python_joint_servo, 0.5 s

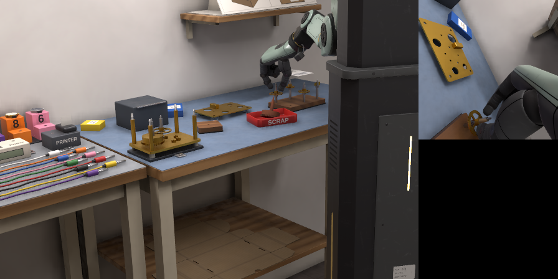R joints 6 16 78 34 -57 -74, 707 32 74, 35 -10 -93, 60 79 14, 6, tips 19 38 148, 21 74 150, 8 53 89, -13 48 79. Torso joints 809. Base. Camera -1269 537 510, 95 -14 -29, -15 -99 -4
arm.servo_j([0.111, 0.276, 1.362, 0.585, -0.993, -1.290])
arm.gripper.move(0.006)
arm.move_thumb(0.019, 0.038, 0.148)
arm.move_index(0.021, 0.074, 0.150)
arm.move_middle(0.008, 0.053, 0.089)
arm.move_ring(-0.013, 0.048, 0.079)
torso.move(0.809)
base.move(0.000, 0.000, 0.000)

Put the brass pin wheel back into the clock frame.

arm.servo_j([0.112, 0.277, 1.363, 0.585, -0.996, -1.290])
arm.gripper.move(0.000)
arm.move_thumb(0.019, 0.046, 0.148)
arm.move_index(0.021, 0.067, 0.150)
arm.move_middle(0.008, 0.052, 0.089)
arm.move_ring(-0.014, 0.049, 0.079)
